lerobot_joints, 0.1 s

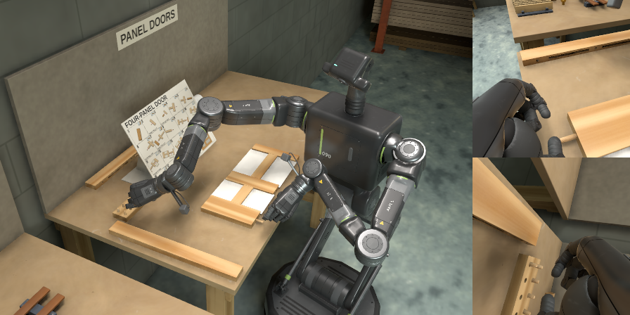R joints 102 37 -112 69 48 -84 38, 620 -435 84, -25 -69 -68, 96 -28 -7, 14, tips 17 26 106, 17 66 108, 6 43 74, -10 40 67, -21 39 59. L joints 63 11 -80 130 17 -105 123, 354 -93 54, 15 -54 -83, -96 -27 0, 15, tips 17 -26 106, 17 -68 108, 6 -44 74, -10 -40 66, -22 -39 59. Torso joints 269. Base. Camera 1319 603 1100, -62 -54 -57, -66 75 1
{"right_j1.pos": 101.9, "right_j2.pos": 37.3, "right_j3.pos": -111.8, "right_j4.pos": 69.2, "right_j5.pos": 47.8, "right_j6.pos": -83.9, "right_j7.pos": 37.6, "right_grip.pos": 14, "right_thumb_x.pos": 17.1, "right_thumb_y.pos": 26.0, "right_thumb_z.pos": 106.4, "right_index_x.pos": 17.4, "right_index_y.pos": 65.9, "right_index_z.pos": 108.0, "right_middle_x.pos": 5.8, "right_middle_y.pos": 43.4, "right_middle_z.pos": 74.5, "right_ring_x.pos": -9.8, "right_ring_y.pos": 40.1, "right_ring_z.pos": 66.5, "right_little_x.pos": -21.3, "right_little_y.pos": 38.9, "right_little_z.pos": 59.1, "left_j1.pos": 63.0, "left_j2.pos": 11.2, "left_j3.pos": -79.9, "left_j4.pos": 130.3, "left_j5.pos": 17.3, "left_j6.pos": -104.9, "left_j7.pos": 122.5, "left_grip.pos": 15, "left_thumb_x.pos": 17.0, "left_thumb_y.pos": -26.0, "left_thumb_z.pos": 106.4, "left_index_x.pos": 17.4, "left_index_y.pos": -68.0, "left_index_z.pos": 107.5, "left_middle_x.pos": 6.4, "left_middle_y.pos": -43.7, "left_middle_z.pos": 74.1, "left_ring_x.pos": -9.6, "left_ring_y.pos": -39.7, "left_ring_z.pos": 65.9, "left_little_x.pos": -21.7, "left_little_y.pos": -38.9, "left_little_z.pos": 59.4, "t1.pos": 269.0, "forward.pos": 0.0, "left.pos": 0.0, "turn_left.pos": 0.0}

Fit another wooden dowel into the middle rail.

{"right_j1.pos": 98.7, "right_j2.pos": 33.8, "right_j3.pos": -114.8, "right_j4.pos": 58.4, "right_j5.pos": 43.5, "right_j6.pos": -78.9, "right_j7.pos": 36.0, "right_grip.pos": 11, "right_thumb_x.pos": 17.1, "right_thumb_y.pos": 28.0, "right_thumb_z.pos": 106.4, "right_index_x.pos": 17.4, "right_index_y.pos": 64.9, "right_index_z.pos": 108.0, "right_middle_x.pos": 6.8, "right_middle_y.pos": 43.4, "right_middle_z.pos": 74.5, "right_ring_x.pos": -9.8, "right_ring_y.pos": 40.1, "right_ring_z.pos": 65.5, "right_little_x.pos": -21.1, "right_little_y.pos": 38.9, "right_little_z.pos": 59.1, "left_j1.pos": 62.9, "left_j2.pos": 11.3, "left_j3.pos": -79.9, "left_j4.pos": 130.3, "left_j5.pos": 17.2, "left_j6.pos": -104.8, "left_j7.pos": 122.5, "left_grip.pos": 16, "left_thumb_x.pos": 17.1, "left_thumb_y.pos": -25.1, "left_thumb_z.pos": 106.7, "left_index_x.pos": 16.9, "left_index_y.pos": -68.0, "left_index_z.pos": 107.3, "left_middle_x.pos": 6.4, "left_middle_y.pos": -43.7, "left_middle_z.pos": 74.2, "left_ring_x.pos": -9.6, "left_ring_y.pos": -39.9, "left_ring_z.pos": 65.4, "left_little_x.pos": -21.5, "left_little_y.pos": -38.9, "left_little_z.pos": 59.4, "t1.pos": 269.3, "forward.pos": 0.0, "left.pos": 0.0, "turn_left.pos": 0.0}
